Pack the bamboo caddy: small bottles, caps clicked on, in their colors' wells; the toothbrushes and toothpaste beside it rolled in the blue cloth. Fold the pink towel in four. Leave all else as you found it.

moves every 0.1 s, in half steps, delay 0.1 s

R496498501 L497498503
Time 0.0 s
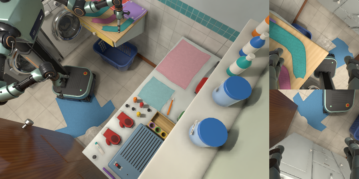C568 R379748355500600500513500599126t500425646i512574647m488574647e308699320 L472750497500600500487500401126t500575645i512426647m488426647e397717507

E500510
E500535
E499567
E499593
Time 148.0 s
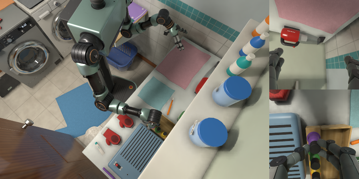C568 R532769293507600499563496577013t500484645i512514646m488515646e455725321 L588721432572564475533500594126t500575645i512426647m488426647e488734468

hold
R498502501
R499504503t500513495i500488496m500491498
R499504503t500505498i500496498m500497499
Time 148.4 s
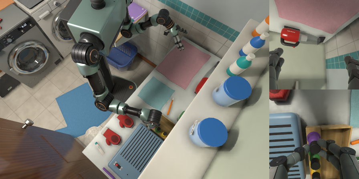C568 R532769292506600499563496577013t500484645i512514646m488515646e455725321 L588721431572564475533500594126t500575645i512426647m488426647e488734468

Rt500499500i500501500m500501500
Rt500498500i500502500m500502500
Rt500497500i500503500m500503500
Rt500496500i500504500m500504500
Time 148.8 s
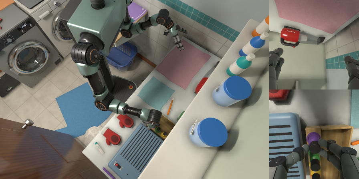C568 R532770293506600499563496577018t500482645i512517646m488517646e455725321 L588721432572564475533500594126t500575645i512426647m488426647e488734468

Rt500493500i500508500m500507500
hold
Ri500505500
Ri500502500
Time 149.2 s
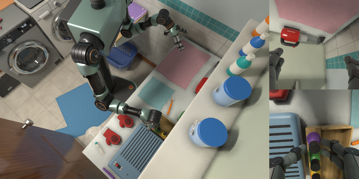C568 R532770293506600499563496577031t500475645i512524646m488523646e455725321 L588721432572564475533500594126t500575645i512426647m488426647e488734468

hold
hold
R499474498499500498500
R500454494497502497500
R497460484497502497500
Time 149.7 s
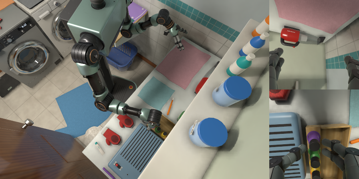C568 R532767292507600499563496577032t500475645i512525646m488524646e455725320 L588721432572564475533500594126t500575645i512426647m488426647e488734468

R494478472497500497500
R490492453
R485498433497500499500
R476500420497500499500
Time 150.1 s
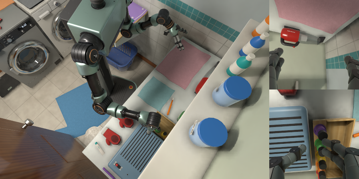C568 R531763284509600497564497577033t500475645i512525646m488524646e453722315 L588721432572564475533500594126t500575645i512426647m488426647e488734468

R468500410497500499500
R463500407497500499500
R456498407
R454498419497500499500
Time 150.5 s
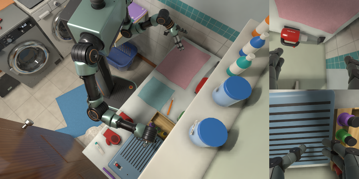C568 R524764264509599495564498577033t500474645i512525646m488524646e448714304 L588721431572564475533500594126t500575645i512426647m488426647e488734468

R449498427497500497500t500499500m500501500
R446500438t500503500i500497500m500498500
R441500440t500502500i500498500m500499500
R436500444t500504499i500496499m500496499
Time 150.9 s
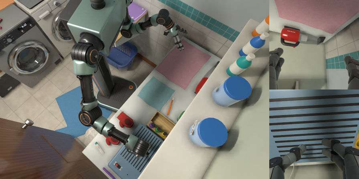C568 R513764248511599494564498577031t500475645i512524646m488524646e441706296 L588721431572564475533500594126t500575645i512426647m488426647e488734468

R434498447t500501500i500499500m500499500
R431498450500500500500t500503500i500497500m500497500
R428500451t500500501i500500501m500499501
R426500454t500504499i500497499m500497499
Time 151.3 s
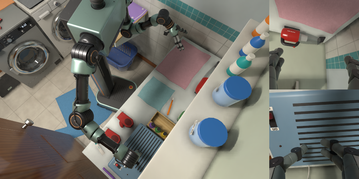C568 R499764236511599494564497577026t500478645i512521646m488521646e432698290 L588721431572564475533500594126t500575645i512426647m488426647e488734468

R428500458t500500501i500499500m500499500
R424500459502500499500t500503499i500497499m500498499
R428500464t500500501i500500501m500500501
R427502467501500497500t500503499i500498500m500498500
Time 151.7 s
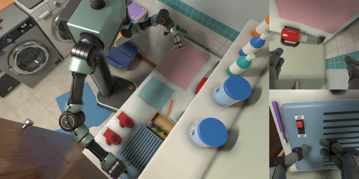C568 R483765227511599495563496577023t500480645i512519646m488520646e424689286 L588721431572564475533500594126t500575645i512426647m488426647e488734468

R423504470t500500501i500500501m500500501
R415506475501500497500t500503499i500497499m500498499
R411510483503500497500t500499500i500500501m500501500
R412514491503500497500t500499500i500500501m500499500
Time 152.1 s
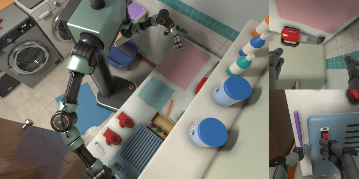C568 R466767220513599497563494577020t500481645i512518646m488519646e418681285 L588721431572564475533500594126t500575645i512426647m488426647e488734468

R421518498504498499500i500501500m500500501
R438526505
R457532509502500499500
R472534510
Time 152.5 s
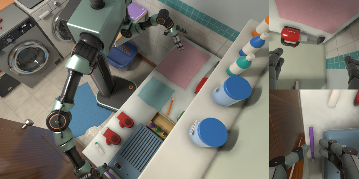C568 R451772219514599499563492578021t500480645i512519646m488519647e415677285 L588721431572564475533500594126t500575645i512426647m488426647e488734468

R482532510
R492518507
hold
hold
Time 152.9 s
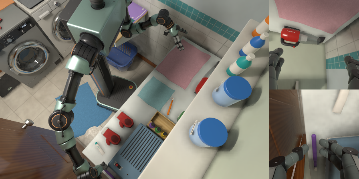C568 R448778220515599499563491577021t500480645i512519646m488519647e414682287 L588721431572564475533500594126t500575645i512426647m488426647e488734468

hold
hold
R497496503
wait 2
R499496504
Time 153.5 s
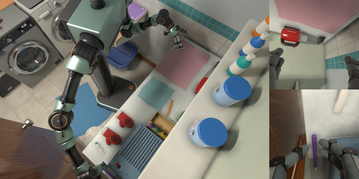C568 R448778221514599499563491577021t500480645i512519646m488519647e414682287 L588721431572564475533500594126t500575645i512426647m488426647e488734468

hold
hold
R501504502t500501500i500499500m500498499
R503512501499500498500t500504499i500496499m500495499
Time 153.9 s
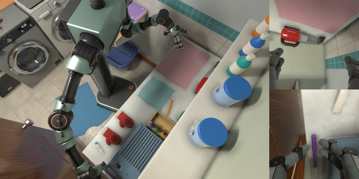C568 R448778221514599499563491577021t500480645i512519646m488519647e414682287 L588721431572564475533500594126t500575645i512426647m488426647e488734468

R504520501t500501500i500499500m500498500
R504524501501500497500t500505499i500496499m500496499
R504520501t500499501i500501501m500503501
R505514502m500505501
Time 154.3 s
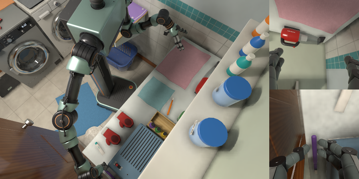C568 R449782220516599500563490577015t500482645i512517646m488514646e417688288 L588721431572564475533500594126t500575645i512426647m488426647e488734468

R504508505m500508502
Rm500509502
Rm500508502
Rm500507501
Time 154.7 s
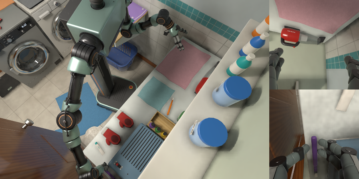C568 R449784220516599500563489577017t500482645i512517647m488516646e420691289 L588721431572564475533500594126t500575645i512426647m488426647e488734468

Rm500506501
R501500504
R501502504
R504506505
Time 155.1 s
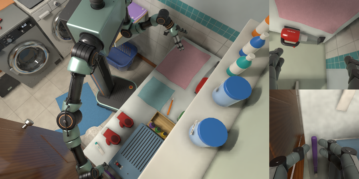C568 R449784220516599500563490577019t500482645i512517647m488519647e420691289 L588721431572564475533500594126t500575645i512426647m488426647e488734468

R504510505500498500500
R499494503500500500500m500504501
R499488503
Rm500501500
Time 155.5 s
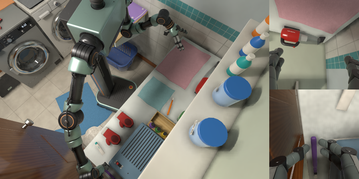C568 R449785220517599501563489577021t500482645i512517647m488522647e422692289 L588721431572564475533500594126t500575645i512426647m488426647e488734468

Rm500497499
Rm500496499
hold
R498496505498496501500
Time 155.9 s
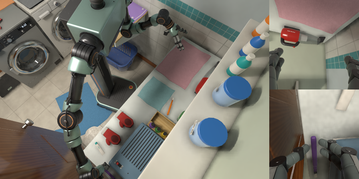C568 R450785220516599500563489577020t500482645i512517647m488519647e421691289 L588721431572564475533500594126t500575645i512426647m488426647e488734468

R493496509497488503500
R487494511498482505500
R488494513497474510500
R491496510495468510500t500499500i500501500
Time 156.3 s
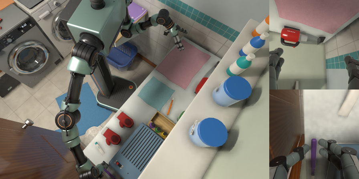C568 R448784221513599500555492583019t500482645i512517647m488518647e419690289 L588721431572564475533500594126t500575645i512426647m488426647e488734468

R496502506493466511500
R499506504493468509500
R503506503494476506500
R501504504498484505500
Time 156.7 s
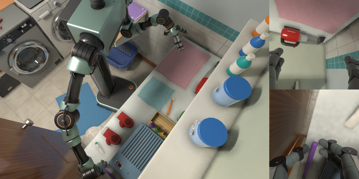C568 R447786222506600498534500594020t500481645i512518647m488518647e418690289 L588721431572564475533500594126t500575645i512426647m488426647e488734468

hold
R501498502
hold
hold
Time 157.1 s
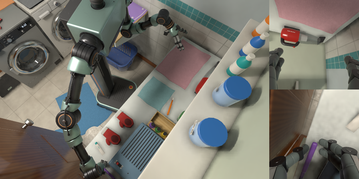C568 R448786222504600498529501596020t500481645i512518647m488518647e419691289 L588721431572564475533500594126t500575645i512426647m488426647e488734468

R497498503
R497500503
R499504503
R499506503499502498500
R499506503
